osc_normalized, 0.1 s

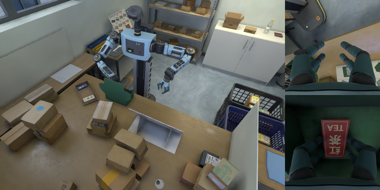R 455 -46 19, 0 0 -100, 4 100 0, 56, tips 19 -30 131, 19 42 131, -19 42 131, -19 -30 131. L 327 376 159, 0 -18 -98, 49 86 -16, 39, tips 18 27 131, 19 -28 131, -19 -28 131, -19 28 131. Base. Camera 1391 591 1186, -65 -25 -72, -39 92 3

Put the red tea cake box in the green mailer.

[0.000, 0.000, 0.000, 0.000, 0.000, 0.000, -0.34, 0.000, 0.000, 0.000, 0.000, -0.012, 0.000, 0.000, -0.012, 0.000, 0.000, 0.007, 0.000, 0.000, 0.000, 0.000, 0.000, 0.000, 0.000, 0.30, 0.000, 0.000, 0.000, 0.000, 0.000, 0.000, 0.000, 0.000, 0.000, 0.000, 0.000, 0.000, 0.000, 0.000, 0.000]
